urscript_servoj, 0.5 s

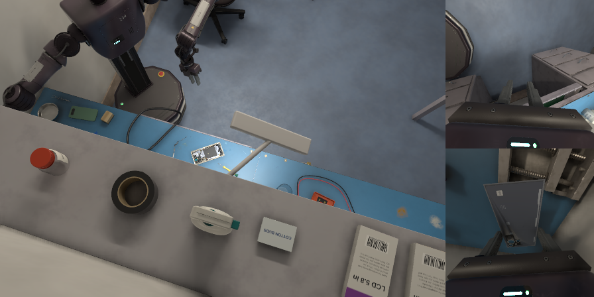R joints 47 80 -36 20 -81 -24 -28, 231 -820 62, -13 -17 -98, 79 -62 0, 75. L joints 76 59 -94 130 -69 -36 -100, 412 176 36, 39 -5 -92, 89 29 36, 30. Torso joints 647. Base. Camera 1109 -254 1459, -21 19 -96, 67 74 0
servoj([0.8176, 1.4023, -0.6278, 0.3487, -1.4193, -0.4149, -0.4804]) # right
rq_move(80) # right
servoj([1.3188, 1.0340, -1.6422, 2.2624, -1.1969, -0.6347, -1.7480]) # left
rq_move(186) # left
set_torso([0.647])
set_base([0.000, 0.000, 0.0000])

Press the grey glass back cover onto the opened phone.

servoj([0.8771, 1.4191, -0.6227, 0.3553, -1.4589, -0.4672, -0.4823]) # right
rq_move(86) # right
servoj([1.3177, 1.0337, -1.6427, 2.2614, -1.1953, -0.6354, -1.7494]) # left
set_base([0.000, 0.000, -0.0001])
